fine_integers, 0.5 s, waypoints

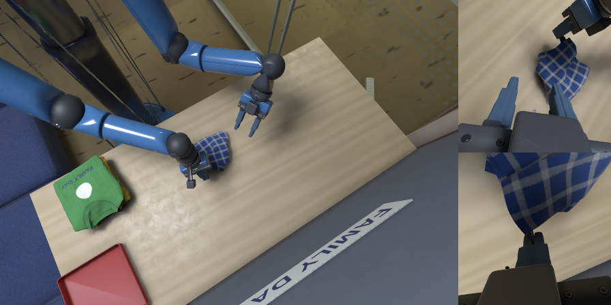R 511 151 71, 32 11 -94, 23 95 19, 2. L 473 344 194, 30 -57 -77, -89 -46 0, 45. Base. Camera 721 128 993, -25 15 -96, 54 84 0
51118,15139,7147,3764,27998,2221,198,47311,34372,19374,22761,-13767,8305,4452,0,0,0

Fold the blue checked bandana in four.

52476,13462,12093,3412,27332,3312,0,47313,34378,19374,22765,-13768,8305,4452,-6,-12,-3
